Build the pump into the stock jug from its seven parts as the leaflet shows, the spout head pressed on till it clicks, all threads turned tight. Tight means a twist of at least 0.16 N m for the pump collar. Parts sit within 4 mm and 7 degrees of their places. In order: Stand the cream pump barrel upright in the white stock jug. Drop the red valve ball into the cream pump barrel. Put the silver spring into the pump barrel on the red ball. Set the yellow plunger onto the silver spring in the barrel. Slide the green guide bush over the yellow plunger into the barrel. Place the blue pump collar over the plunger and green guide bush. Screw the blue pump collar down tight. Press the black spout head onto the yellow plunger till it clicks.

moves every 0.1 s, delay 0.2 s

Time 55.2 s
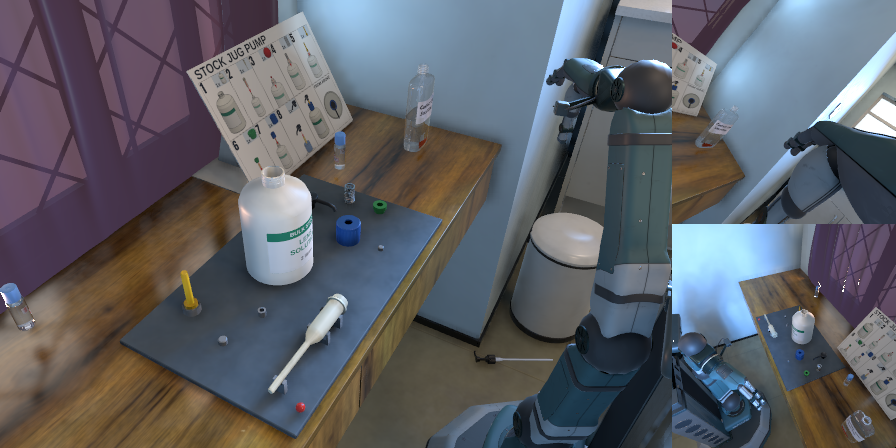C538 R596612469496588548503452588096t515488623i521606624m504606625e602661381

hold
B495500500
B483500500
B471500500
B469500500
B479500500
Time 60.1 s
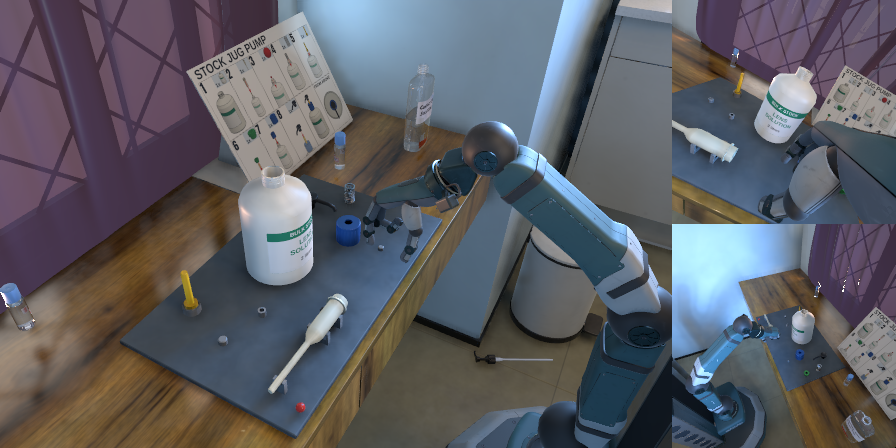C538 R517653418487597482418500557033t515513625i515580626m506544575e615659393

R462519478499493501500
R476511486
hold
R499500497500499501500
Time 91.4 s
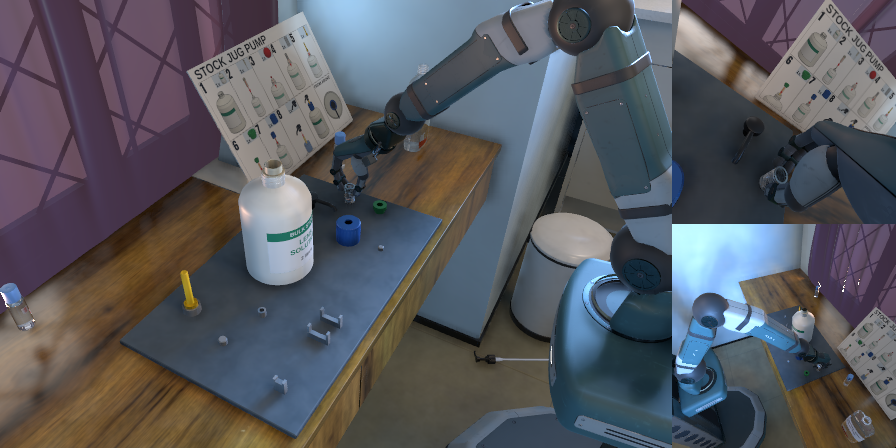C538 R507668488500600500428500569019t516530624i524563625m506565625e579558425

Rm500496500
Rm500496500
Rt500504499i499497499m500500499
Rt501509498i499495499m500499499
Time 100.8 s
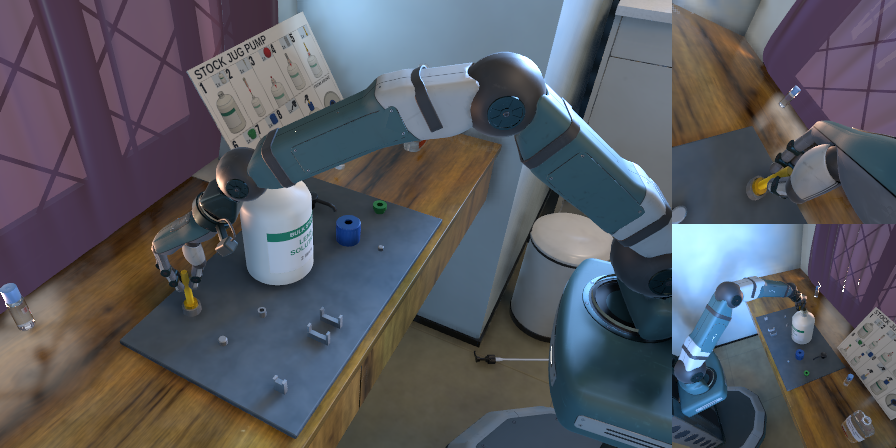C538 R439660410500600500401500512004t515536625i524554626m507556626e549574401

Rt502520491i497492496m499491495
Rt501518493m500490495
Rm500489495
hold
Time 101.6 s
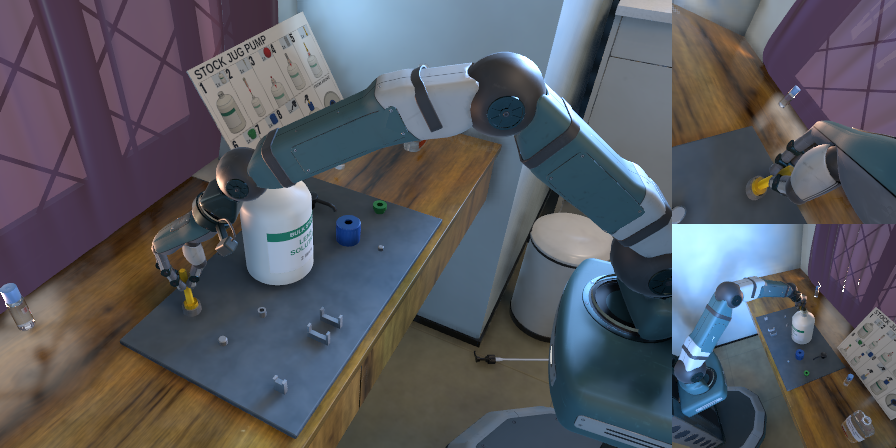C538 R439660410500600500401500512000t516539624i523552625m506557626e549574401

R501476501500500499500
R505466506500501496500
R510461511499502494500
R515457516499503492500
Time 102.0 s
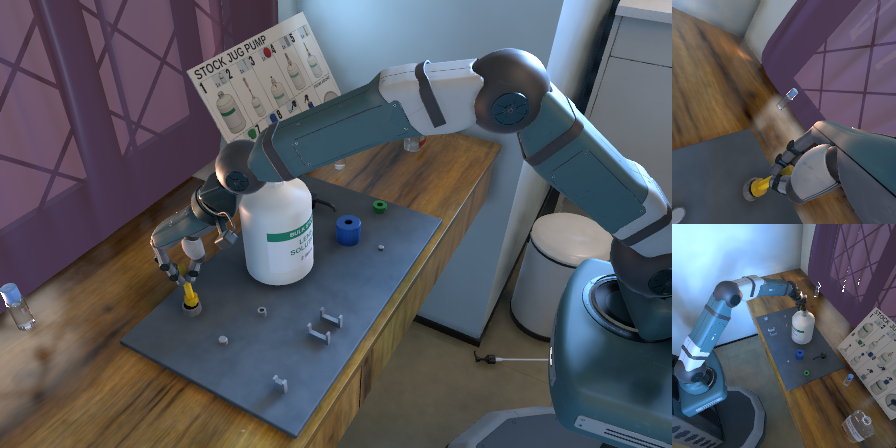C538 R440654410501600500401501512000t515539623i523552625m505557625e551571401

R518455519499504491500
R518454520499504491500
R519454521499504491500
R520455522499504492500
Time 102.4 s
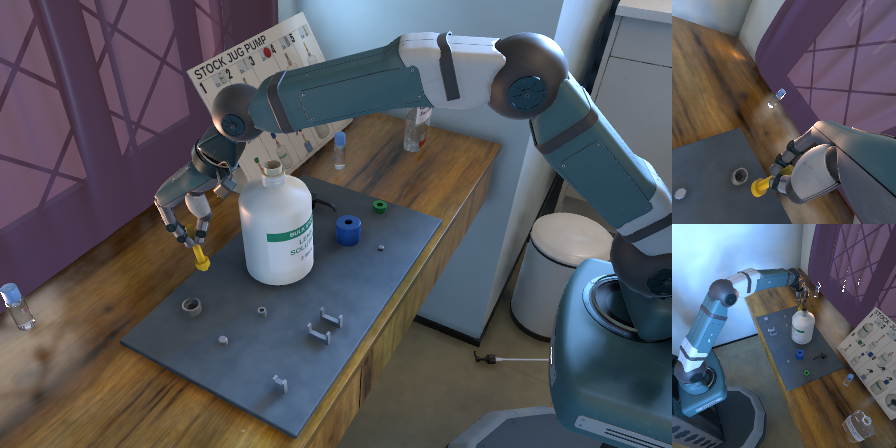C538 R446636416512599498402512516000t515539623i523552625m505556625e556567403

R521456523499505495500
R522457524499505497500
R524458525500505498500
R527463528500506499500
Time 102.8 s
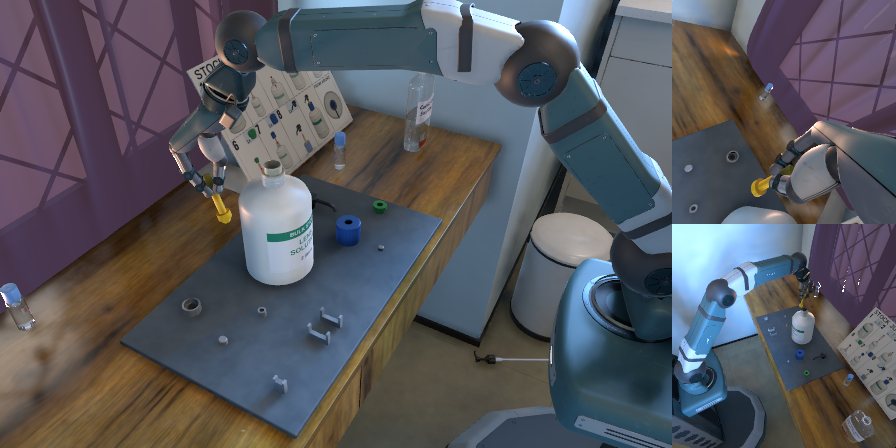C538 R455618425520598495405520522000t515539623i523552625m505556625e560564406

R529469529500506499500
R528482527500506499500
R523494523500505499500
R514501514500503499500t500517494i499493498
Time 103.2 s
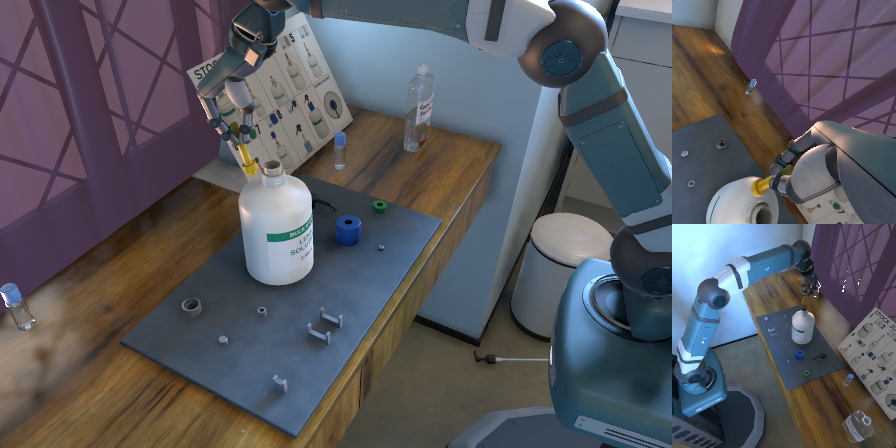C538 R466604435520598493407522530000t515539623i523552625m505556625e568559408

hold
R501500502
hold
hold
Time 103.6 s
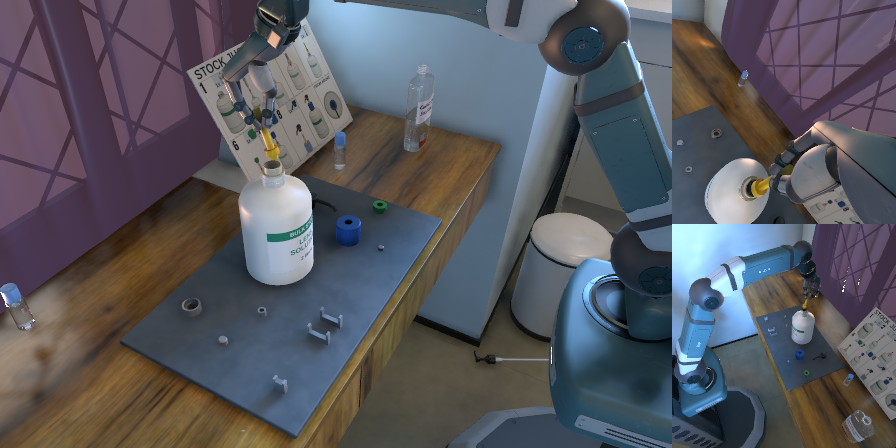C538 R471604440521597492408522533000t515540624i524551625m505557625e571557409

hold
R500506498502499503500
R501511497503498506500
R503511496502499505500
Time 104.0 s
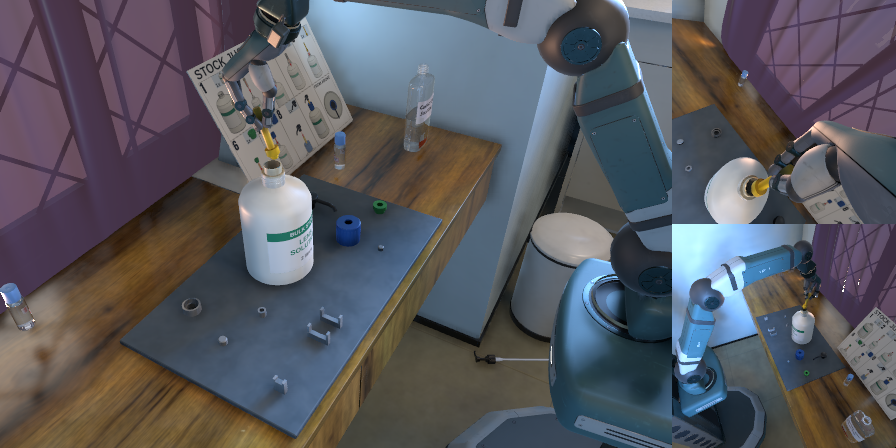C538 R471604440521598492408522533000t515540624i524551625m505557626e572557408

R503507498t500516493i498496498m500487493
R500504500
R498503501
R498503500501500502500m500488494
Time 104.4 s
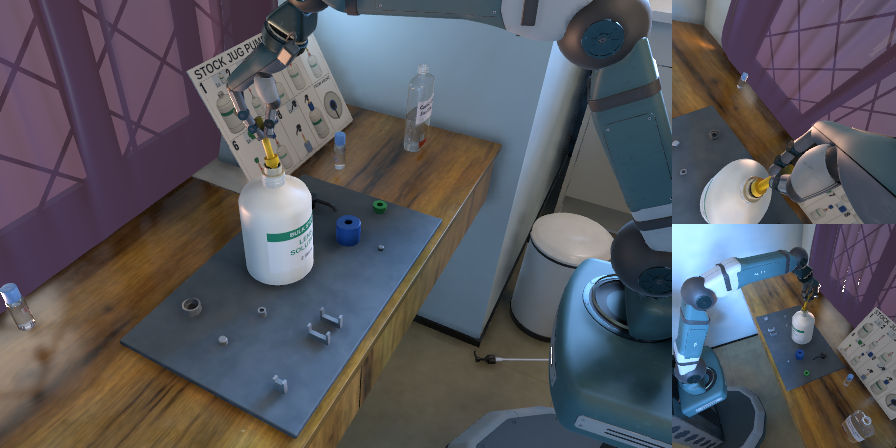C538 R472608439516599495407516532000t516540624i524550625m505557626e575555407

R501503500502500505500
R506504498503500509500
R509507497504500511500
R510513496504500512500
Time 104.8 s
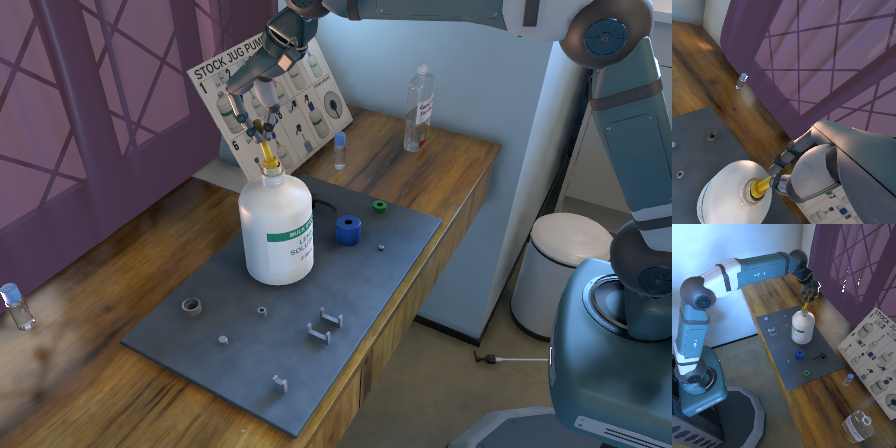C538 R471609439511599497406511532000t515540623i523551625m506558626e579553405

R509517497504500511500
R505512498502500507500
R502505499501500503500
hold
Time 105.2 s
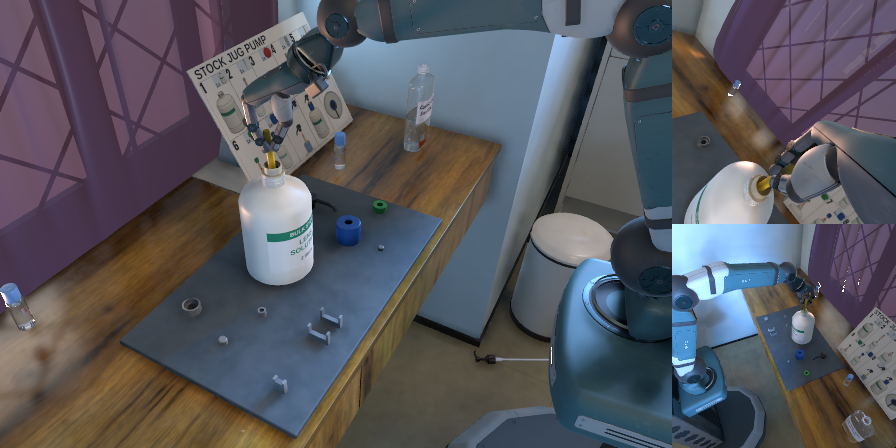C538 R474614438495600502406495532000t515540623i523551625m506558626e588549402

hold
Rt499515494
Rt499508497i499498499m500492496
Rt500501500i500499500m500499500
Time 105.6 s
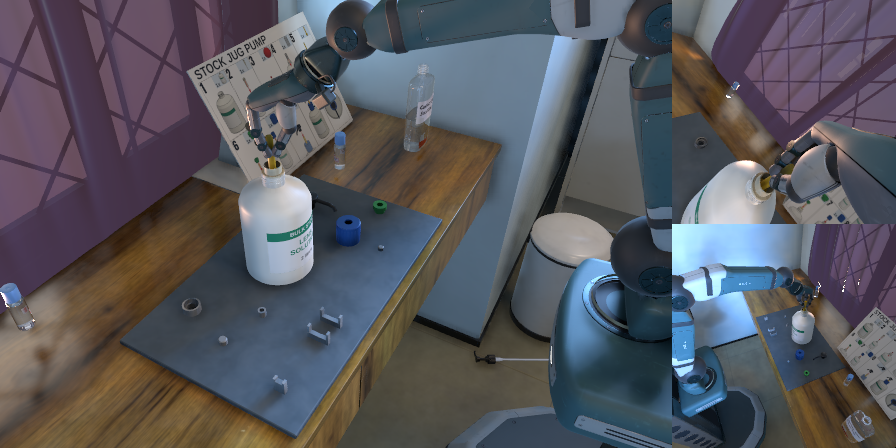C538 R475615438494600503406493532000t515541623i523551625m506558626e589549402

Rt500498500i500502500m500502500
Rt500496500i500504500m500504500
Rt500491500i500513500m500507499
Rt500489501i500515501m500507499
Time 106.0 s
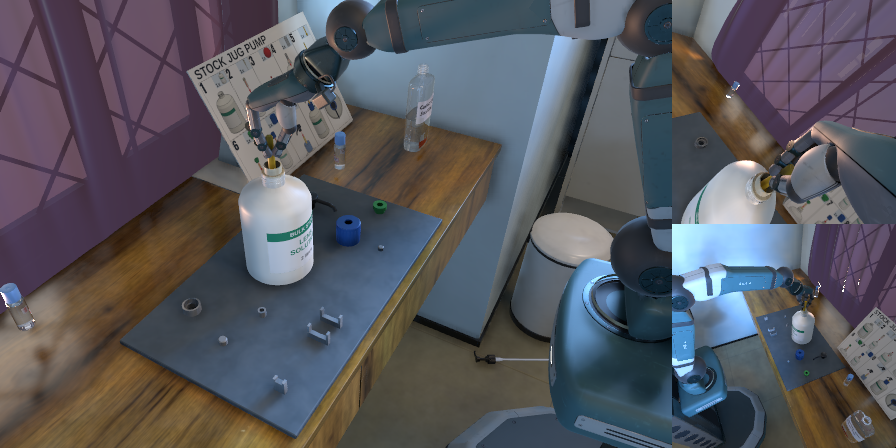C538 R475615438494600503406493532002t515539624i524551625m506560627e589549402

Rt500493500i500511500m500503499
Ri500504501
Rm500498500
Rt500500501
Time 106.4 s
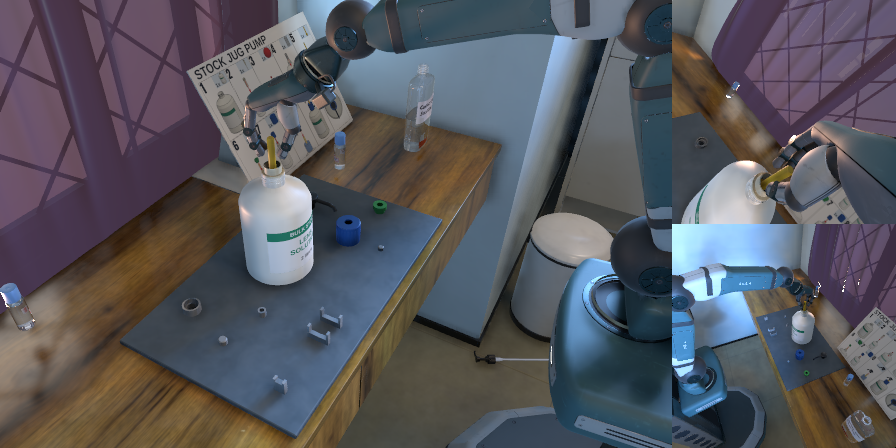C538 R475615438494600503406493532021t515529624i523565625m506567625e589549402

Ri500499500
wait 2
R500487500t500490500i500510500m500510500
R501475501t500488500i500511500m500511500
R504473506500501500500
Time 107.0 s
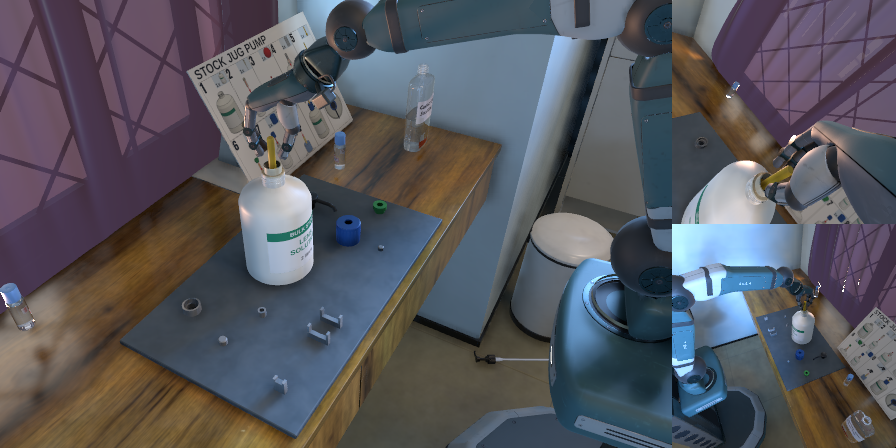C538 R475615438494600503406494532021t515529625i524565626m506565625e589549402

R509482513500503499500
R518497522499506499500
R526512529499508499500i500501500
R530526530499508499500
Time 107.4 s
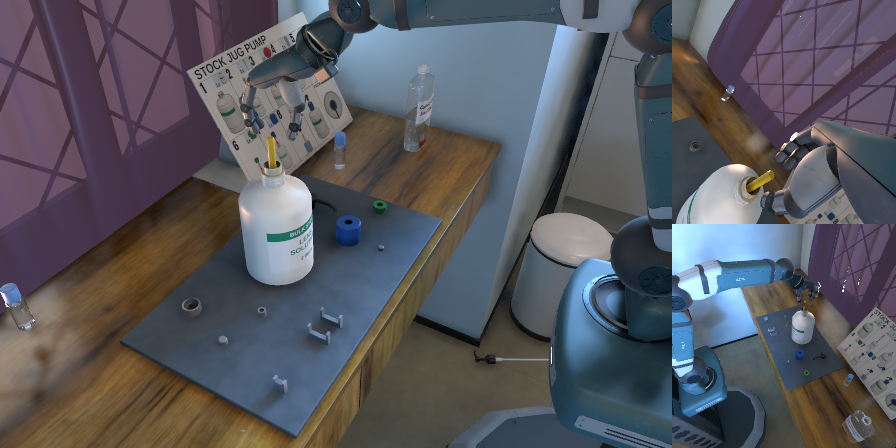C538 R477606441495600503406494535043t515518625i524575626m506576625e592548402

R530536529500507498500
R529541526500507498500
R529543525499507499500
R529544524499508499500
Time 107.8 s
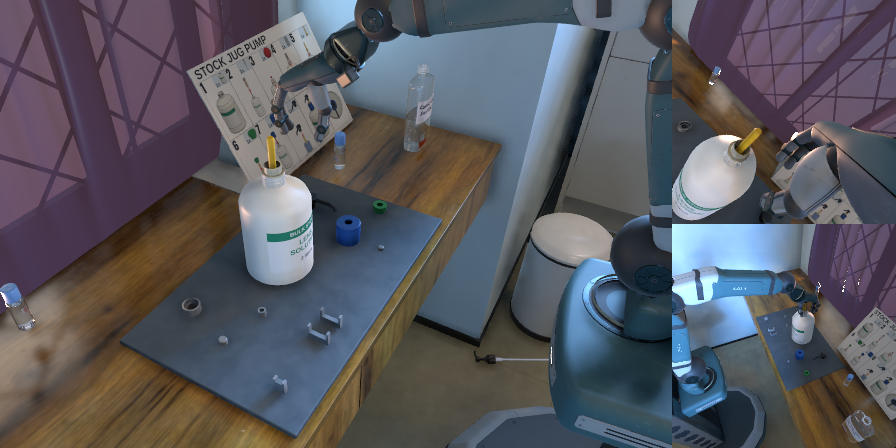C538 R489617452496600502411496545044t515517625i524576626m506576625e596547403

R529543524499507499500
R530543524500507499500
R530542525500507499500
R530541525500508499500
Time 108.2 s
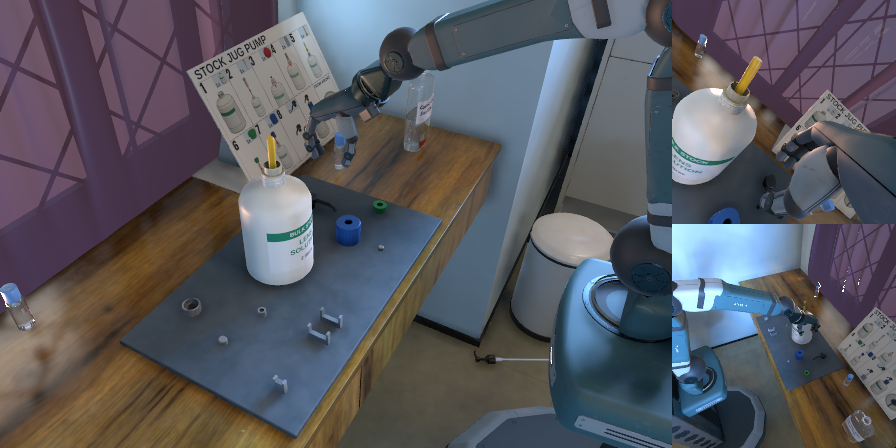C538 R501635461498600501416498555044t515517625i524576626m506576625e596548405

R530541526499509499500
R531540527499509499500
R531538528500509499500
R529534526500508499500
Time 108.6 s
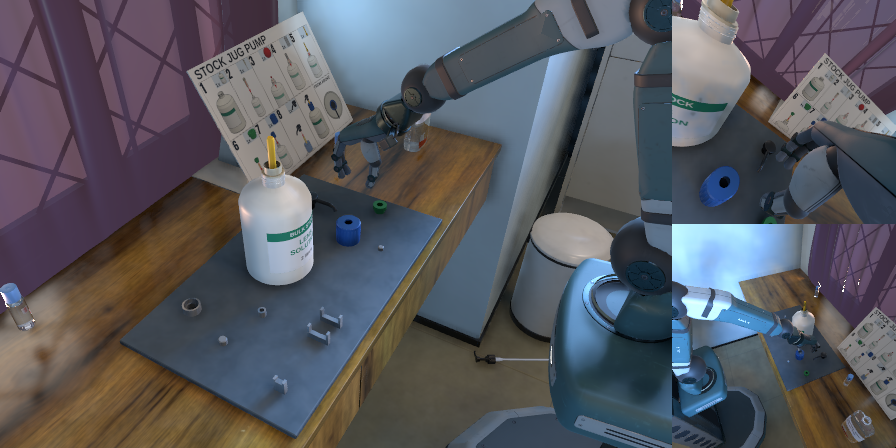C538 R513652471499600500423499564044t515517625i524576626m506576625e593549410

R525529522500507499500
R516517514
R507506507501502500500
R502500502
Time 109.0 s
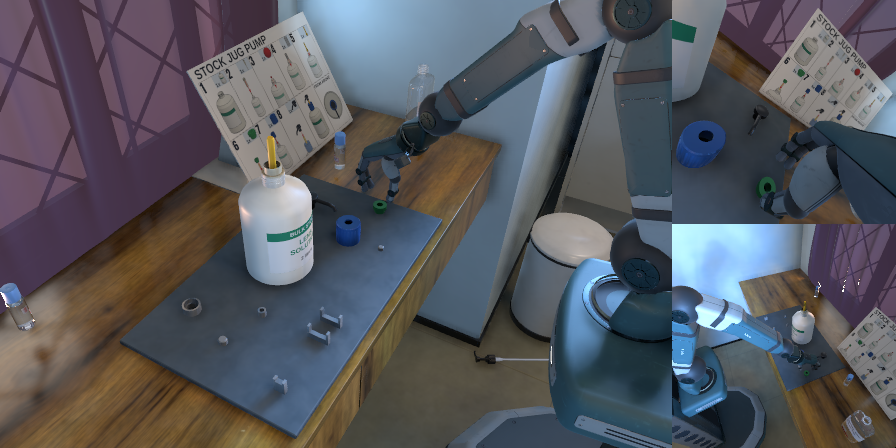C538 R523665480500600499431500572044t515517625i524576626m506576625e590552417

R501500501500500500500
R500501500t500502500i500499500
R498507499t501506499i500497499m500498499
R497513498500499500500t500504500i500496500m500497500
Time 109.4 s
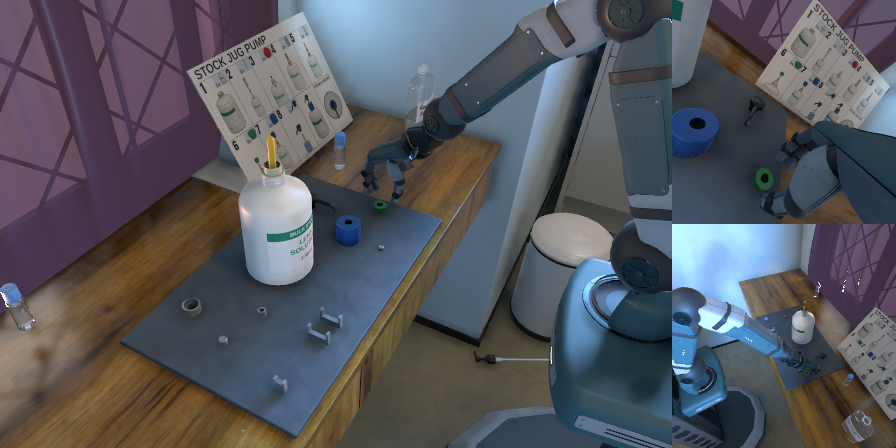C538 R524666481500600500431500572044t515517625i524576626m506576625e590552417

R497517497t500507499i500496500m500497500
R498516498t499500500i500499500
R499510499t500499500
hold
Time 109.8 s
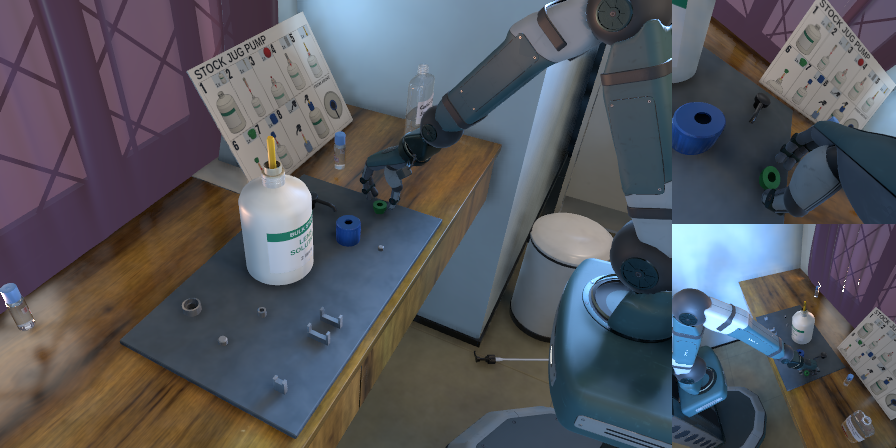C538 R523671480500600500430500572034t515523624i524572626m506573625e587554420

hold
Rt500505500i500496500m501495500
Rt500505500
Ri500496500m500495500
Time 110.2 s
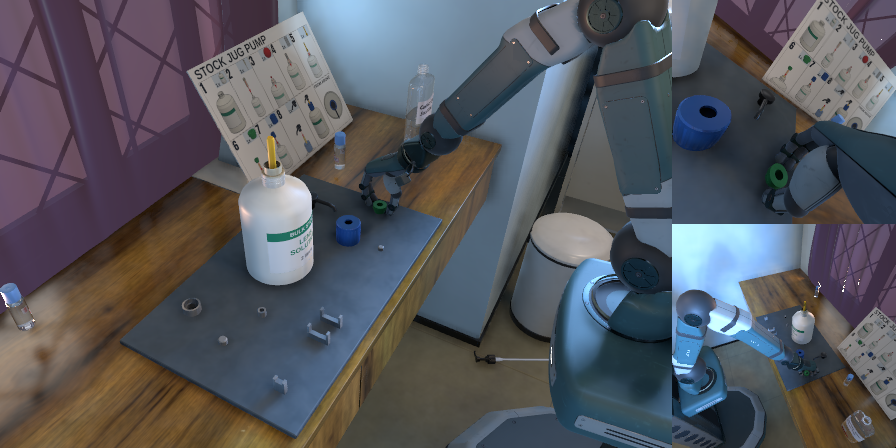C538 R523673480500600500430500572035t515522624i524572625m506572625e586554421

Rt500504500i500496500m500495500
Rt500504500i500496500m500495500
Rt500504500i500496500m500495500
Rt500501500i500499500m500499500
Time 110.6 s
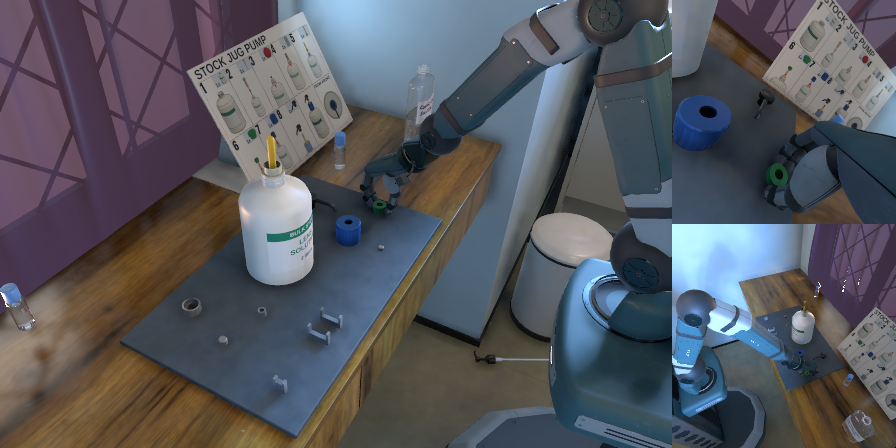C538 R523673480500600500430500572024t515527625i524567625m507566625e586554421

Rt501511497i499496499m499496498
Rt502520493i499492497m499492496
Rt502526490i498488496m499488494
Rt502524492i498487496m500489496
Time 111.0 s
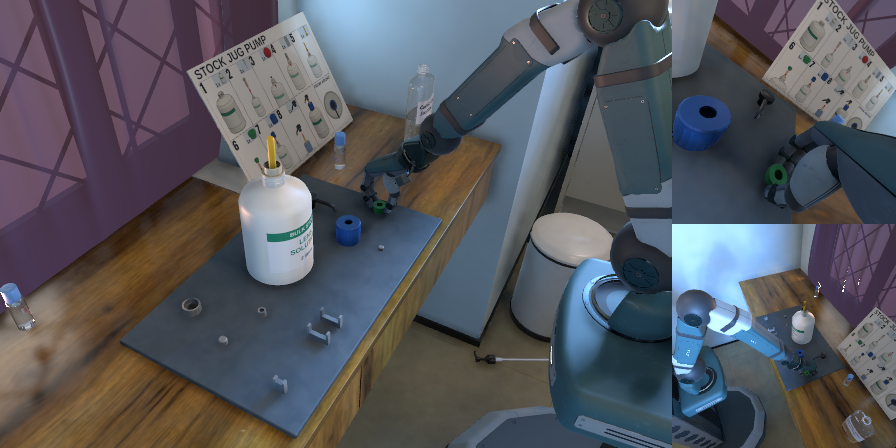C538 R523673480500600500430500572021t515529624i524567625m506564625e586554421

Ri498484495
Rm500492497
hold
hold
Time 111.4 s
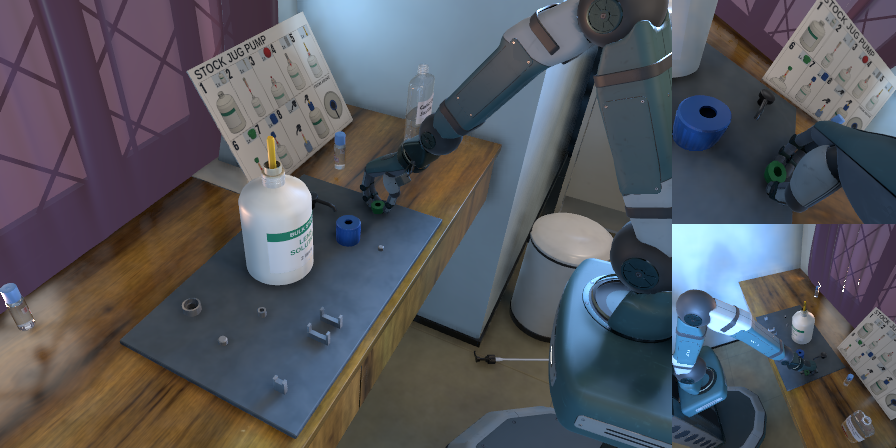C538 R523673480500600500430500572018t515531624i525567625m506561624e586554421

R499490499
R497480498500499500500
R491472492500497500500
R485470486500495500500
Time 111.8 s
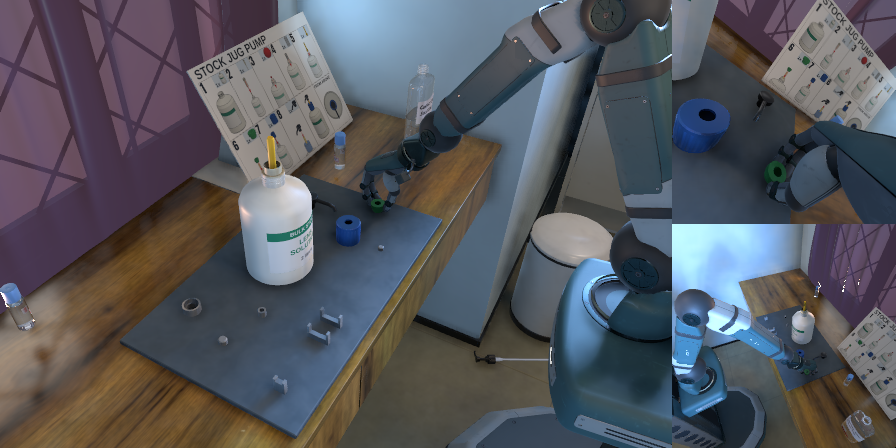C538 R522669480500600500430500571018t515531624i525567625m506561624e588553419

R478466481500493500500
R474461478500492500500
R472459476500492500500
R472458475499492500500
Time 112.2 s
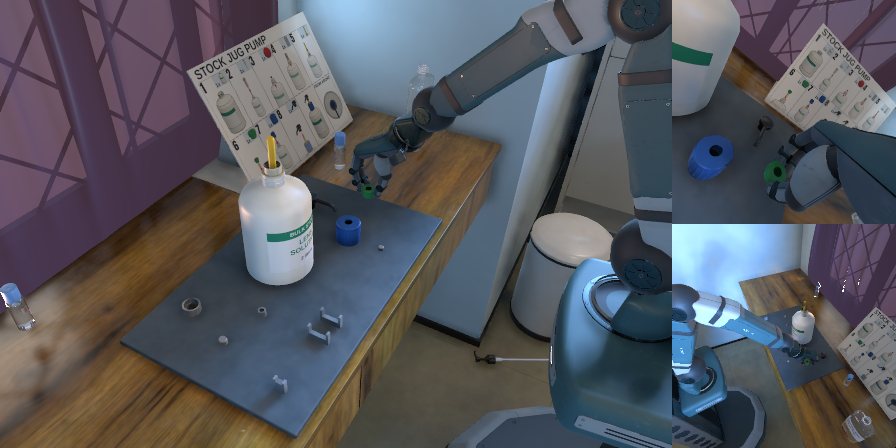C538 R514655473500600500424500565018t515531624i525567625m506561624e592550411

R472458475499493500500
R472458476500493500500
R472458476500493500500
R473458476500493500500
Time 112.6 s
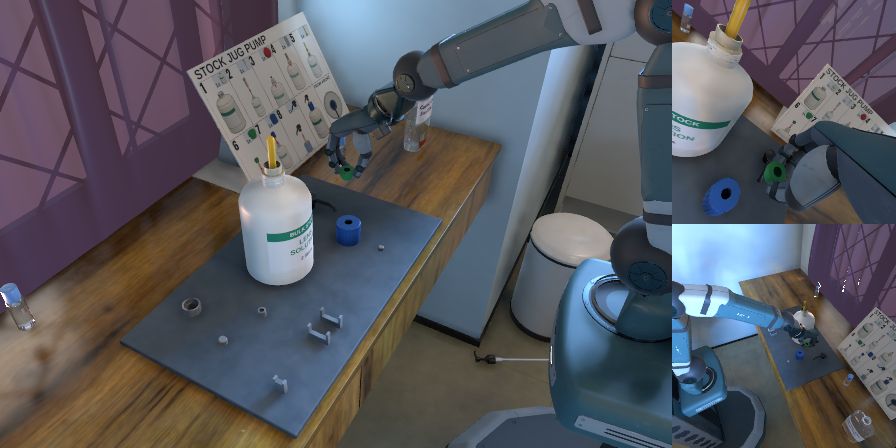C538 R503638464500600500417500556018t515531624i525567625m506561624e595548405

R473457476500493500500
R473457476500493500500
R473458476500493500500t503522492i497484495m500493498
R472459475500494501500
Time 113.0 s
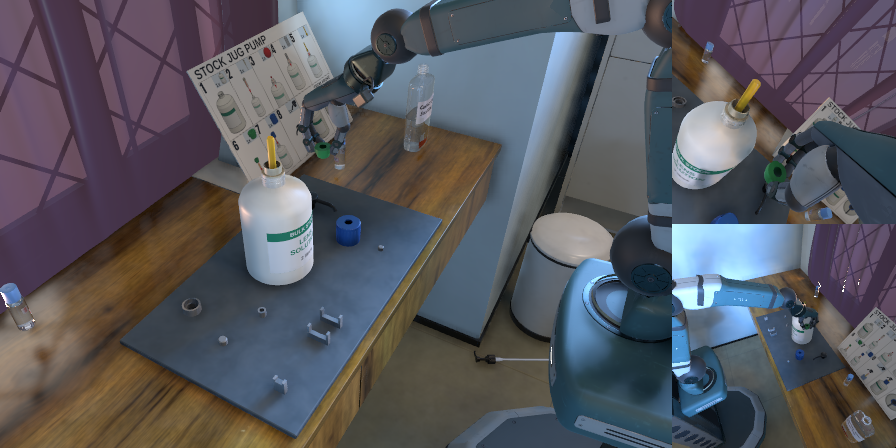C538 R493620455500600500412500547018t515531624i525567625m506561624e595548403

R471461473500493501500
R470465472500493500500
R471478474499494500500
R475489477499495500500
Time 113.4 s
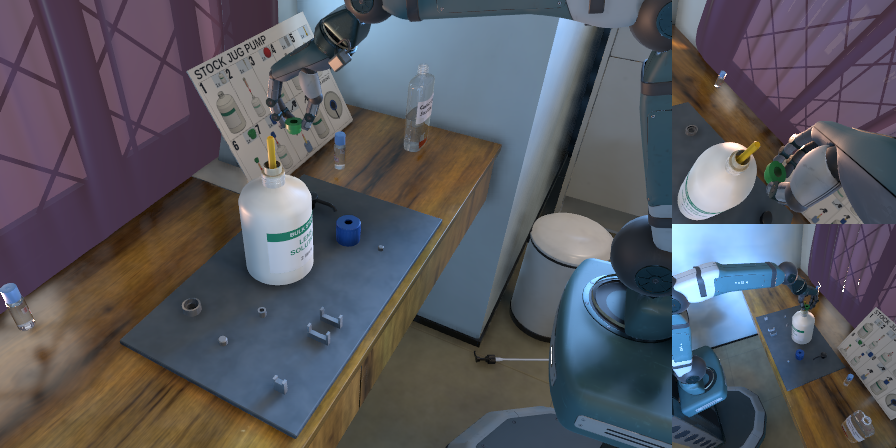C538 R481604445500600500408500538018t515531624i525567625m506561625e591549403

R485496485500496500500
hold
R499499499500500501500
hold
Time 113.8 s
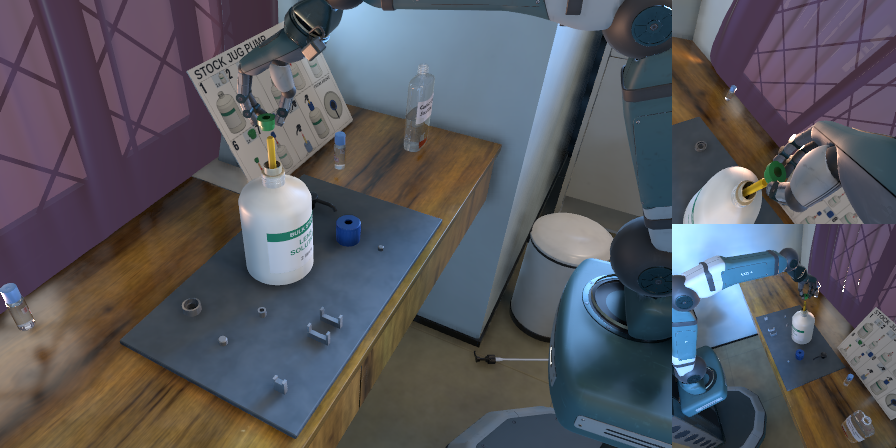C538 R474601439500600500406500533018t515531624i525567625m506561625e586550403

R500502500
R502508501
R503514503500501500500
R503516503
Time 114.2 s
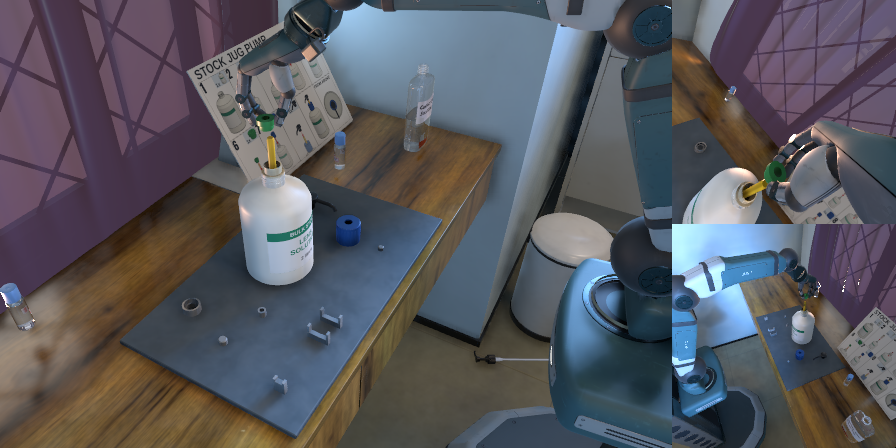C538 R474602439500600500406500534018t515531624i525567625m506561625e586550403

R501516502t504522492i497483495
R500520500
R500525499
R500525499
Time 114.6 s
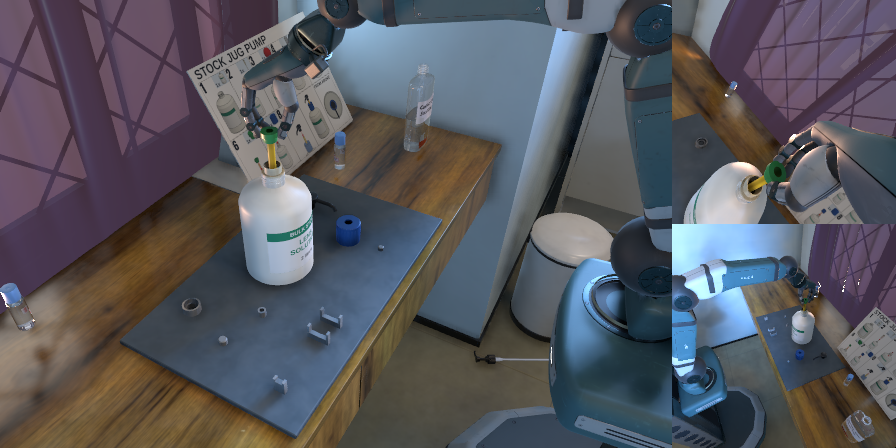C538 R475609440500600500406500534018t515531624i524567625m506561625e586550403

R500521500
R500517500
R500514500
R500508499
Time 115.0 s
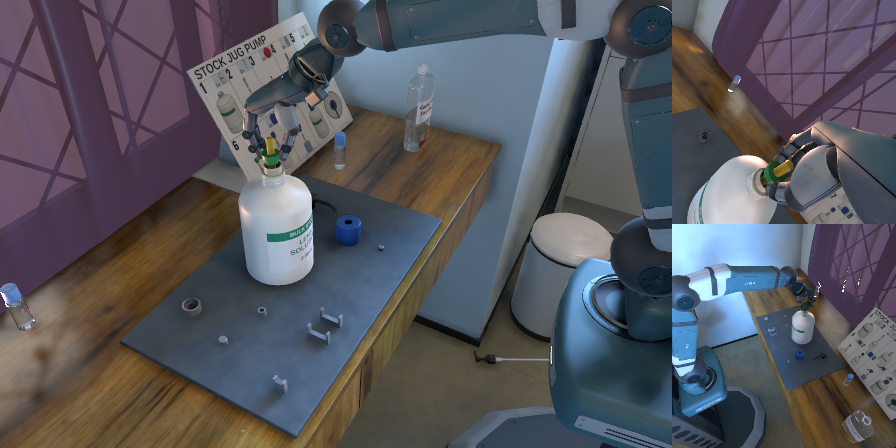C538 R475619439500600500406500534018t516531624i524567625m506561625e585550404

hold
hold
hold
hold
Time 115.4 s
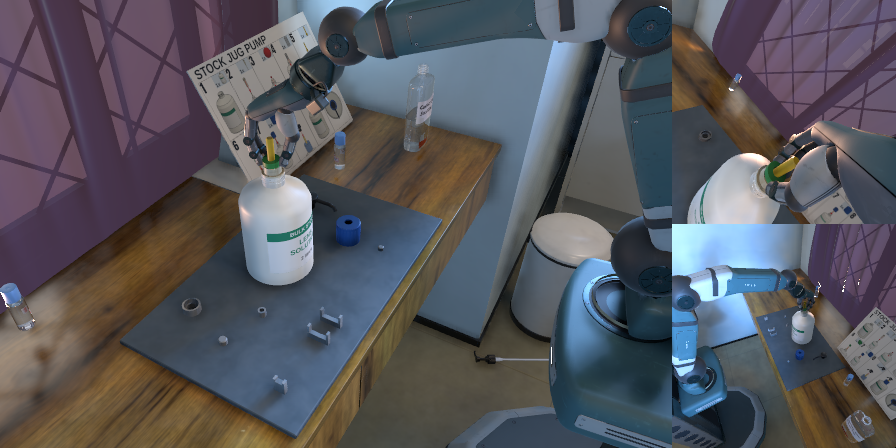C538 R475620439499600500406499534018t516531624i524567625m506560624e585550404

Rt503522492i497483494m501495498
hold
hold
hold
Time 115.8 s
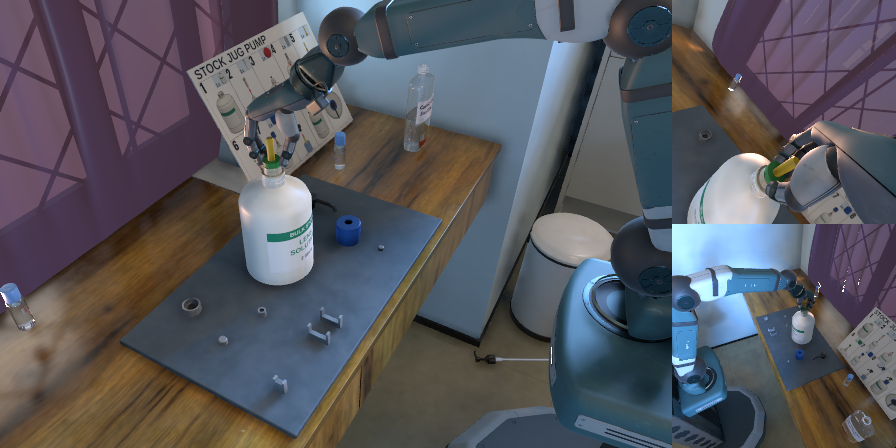C538 R475620439499600500406499534018t516531624i524567625m506560623e585550404

Rm500496499
R500503499
hold
hold
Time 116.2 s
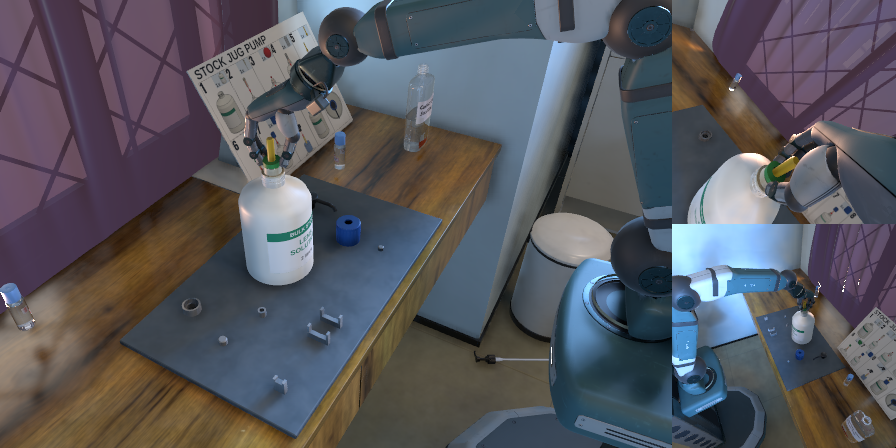C538 R475620439499600500406499534018t516530624i524566625m506561623e585550404

hold
hold
hold
hold
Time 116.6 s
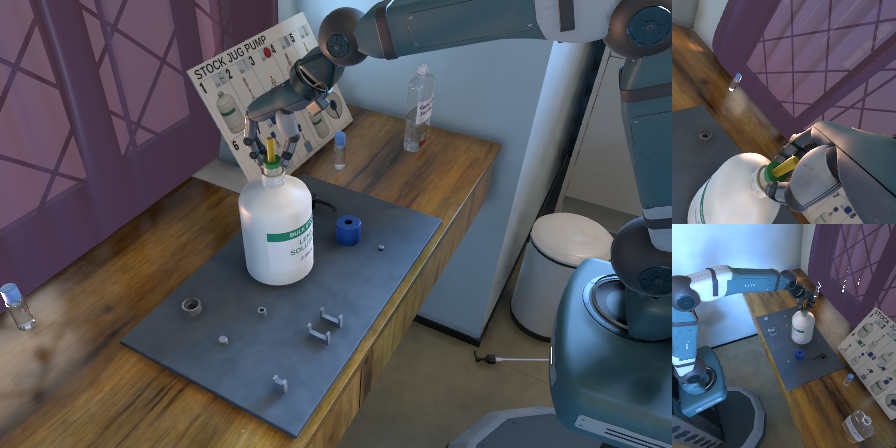C538 R475620439499600500406499534018t516530624i524566625m506561623e585550404

hold
Rt502523492i497483494m500497500
hold
hold
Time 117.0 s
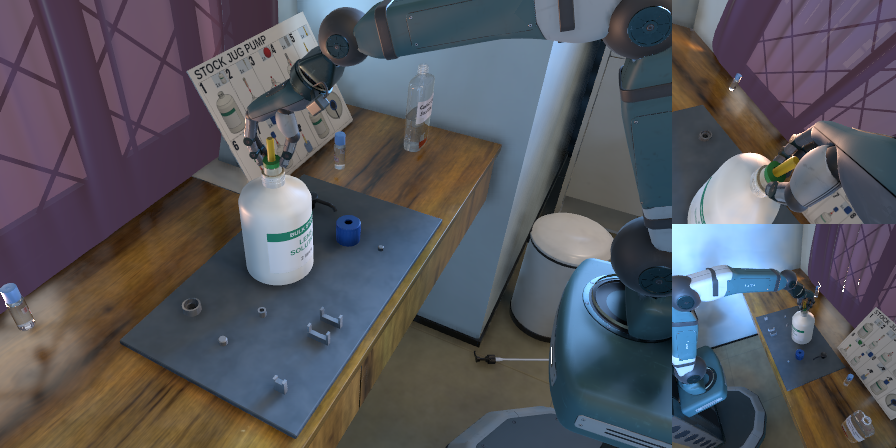C538 R475620439499600500406499534018t516530624i524566625m506561623e585550404

hold
Rt501515495i498489496m500498500
Rt500504499i500497499m500499500
Rt500499500i500502500m500502500
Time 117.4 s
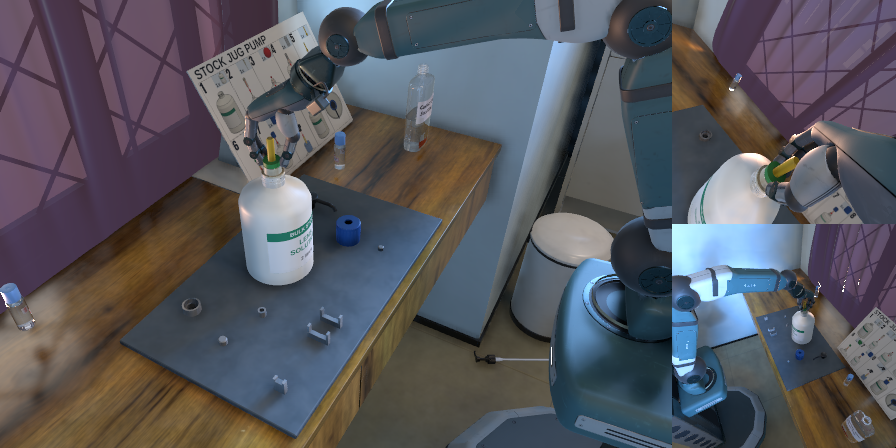C538 R475620439499600500406499534018t515530624i524566625m506561623e585550404

Rt500497500i500504500m500504500
Rt500493500i500507500m500508501
Rt500489500i500510500m500515502
Rt500491500i500505500m500517503
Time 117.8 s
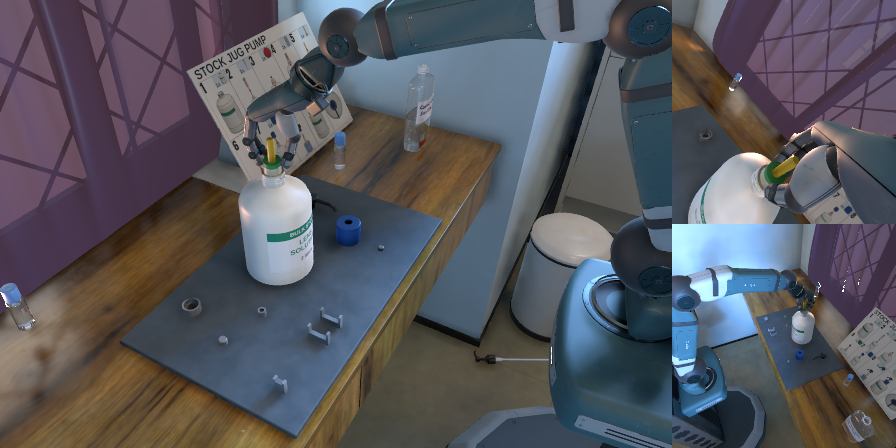C538 R475620439499600500406499534025t515527624i524570625m506562622e585550404

Rt500495500
Rm500503501
Ri500499500m500498500
hold
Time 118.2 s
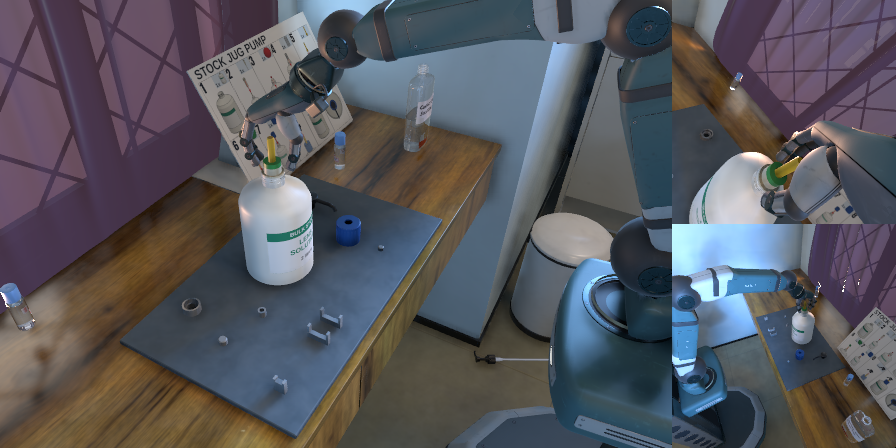C538 R475621439500600500406500534044t515518624i524576625m506578625e585550404

hold
R500489500t500491500i500509500m500508500
R501479502t500490500i500510500m500510500
R505479508500502500500
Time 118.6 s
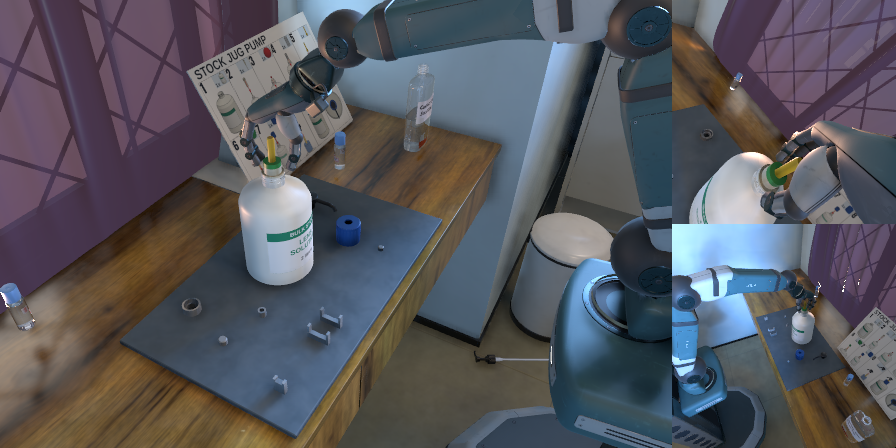C538 R475619439500600500406500534045t515517624i524577625m506577625e585550404

R509488515500503500500
R516503522500505500500
R524518525500506500500
R528531523500506500500
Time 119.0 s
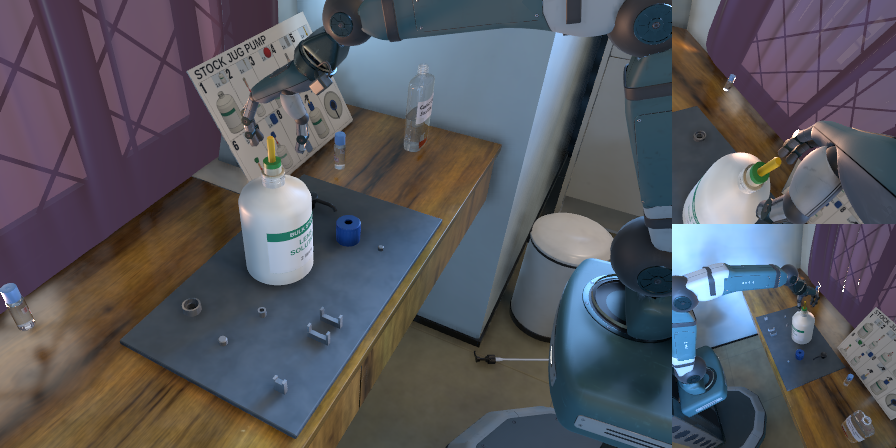C538 R478614444500600500408500538062t515508624i524585625m506586625e588549404

R528538518500506500500
R528542514500505500500
R527543513500504499500
R526544511500504499500
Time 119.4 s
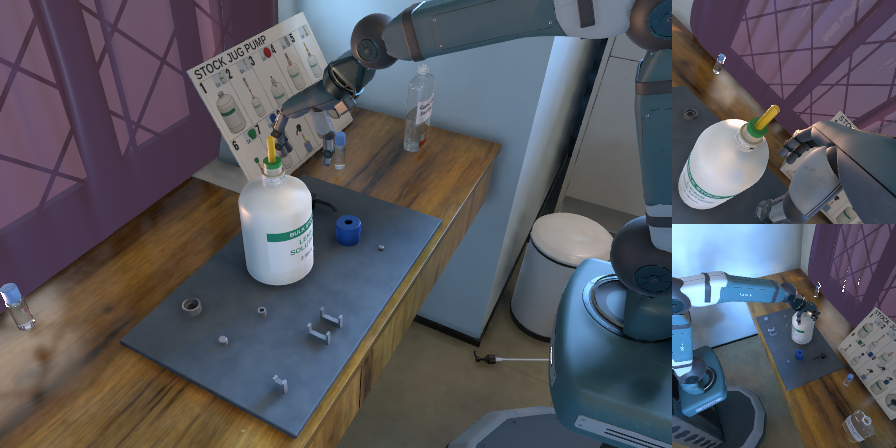C538 R490629452499600500411499546062t515508624i524585625m506586625e592548404

R525545510500504500500
R525545510500504500500
R524543510500504500500
R521539510500504500500
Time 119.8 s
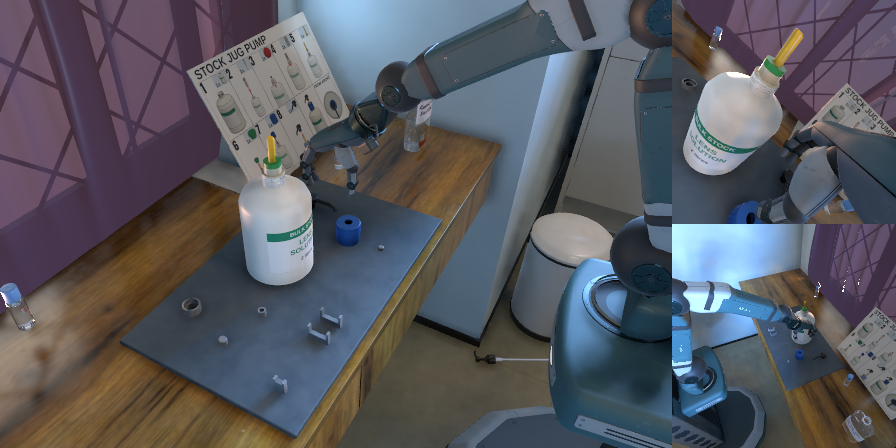C538 R500647455500600500414500551062t515508624i524585625m506586625e592549406

R517530508500503500500
R510517506500502500500
R504506503
hold
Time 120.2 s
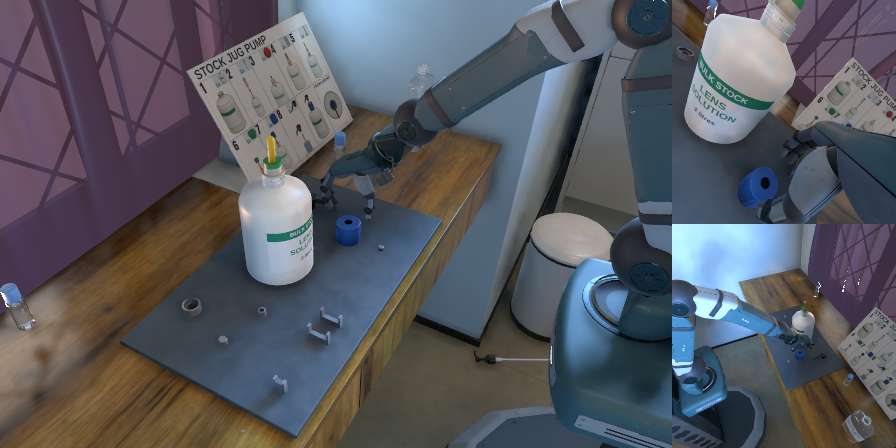C538 R507660458500600500416500555062t515508624i524585625m506586625e589550409

hold
R499508498500499500500t500502500i500498500m500498500
R498517497t500504500i500497500m500496500
R498521496t500507500i500497500m500498500
R499518498500499500500t500502500m500498500
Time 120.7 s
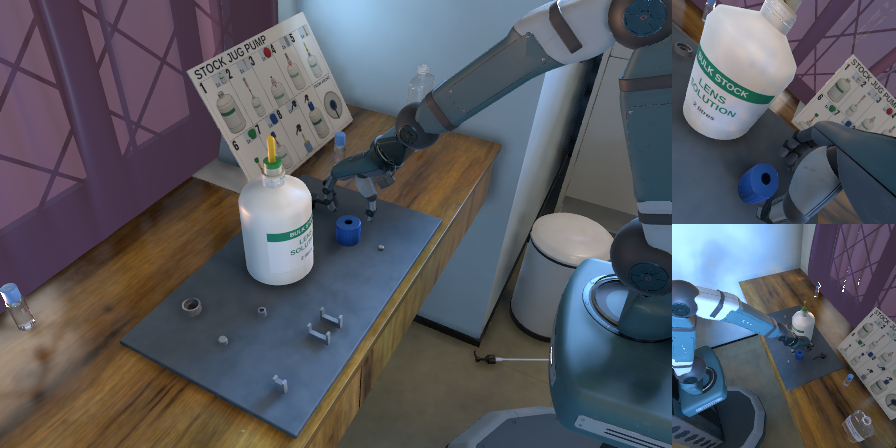C538 R507662458500600500416500555061t515509624i524584625m506585625e587551410

R500511499
hold
hold
Rt500505500i500495500m500495500
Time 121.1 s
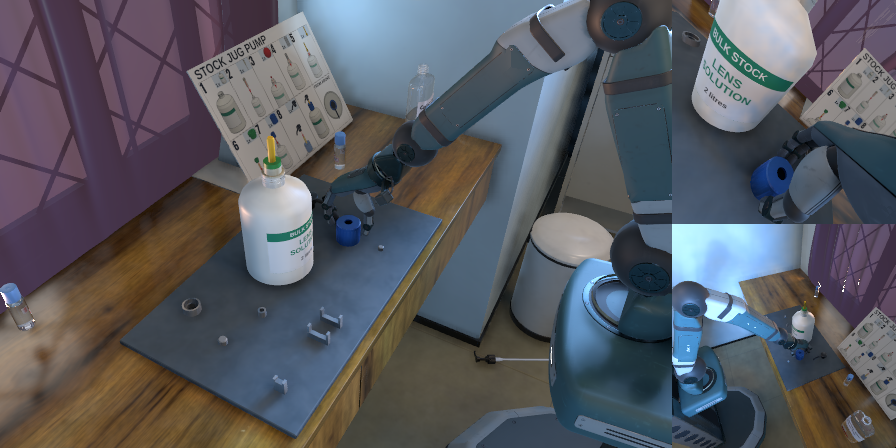C538 R506668457500600500416500554055t515512624i524582625m506583625e584552412

hold
Ri500495500
Rt500504500i500495500m500495500
Rt500504500
